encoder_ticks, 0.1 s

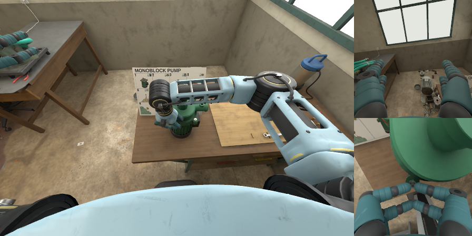R joints 81 15 -92 104 -105 93 18, 390 7 197, 9 -8 -99, -31 -95 5, 4, tips 19 -11 109, 19 10 110, -19 6 109, -19 -6 109. L joints -7 47 47 137 -128 60 -83, 477 425 527, 100 4 -7, 3 -99 -14, 112, tips 19 66 131, 19 -66 131, -19 -66 131, -19 66 131. Torso joints 769. Base. Camera 122 -4 675, 53 -4 -84, -8 -100 0
2968,2215,1000,3231,856,3101,2248,4,19,-11,109,19,10,110,-19,6,109,-19,-6,109,1967,2585,2582,3607,593,2728,1102,112,19,66,131,19,-66,131,-19,-66,131,-19,66,131,769,0,0,2048

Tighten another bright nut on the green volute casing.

2946,2197,1021,3201,841,3118,2541,0,19,7,92,19,-14,83,-19,-15,82,-19,15,83,1967,2585,2582,3607,593,2728,1102,112,19,66,131,19,-66,131,-19,-66,131,-19,66,131,769,0,0,2048
